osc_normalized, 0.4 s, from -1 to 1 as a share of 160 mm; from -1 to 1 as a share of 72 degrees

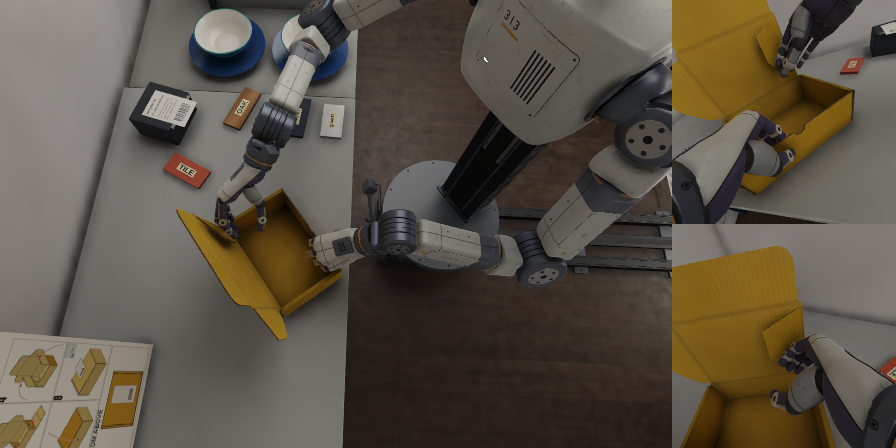R 660 -92 915, 24 67 -71, 94 -33 1, 39, tips 15 20 124, 21 74 125, 4 74 125, -13 75 121, -28 77 109. L 537 0 831, 9 -34 -94, -96 21 -17, 0, tips 22 -44 122, 23 -56 126, 4 -52 124, -13 -48 121, -27 -49 109. Base. Camera 662 229 1728, -19 -26 -95, -83 55 1

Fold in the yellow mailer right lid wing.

[-0.353, -0.440, -0.001, -0.003, 0.007, 0.137, 0.17, 0.000, 0.000, 0.000, 0.000, 0.000, 0.000, 0.000, -0.015, -0.007, 0.000, 0.000, 0.000, 0.000, 0.000, 0.000, 0.000, 0.000, 0.000, 0.000, 0.000, 0.000, 1.00, 0.000, 0.000, 0.000, 0.000, 0.000, 0.000, 0.000, 0.000, 0.000, 0.000, 0.000, 0.000, 0.000, 0.000, 0.000, 0.000, 0.000, 0.000]
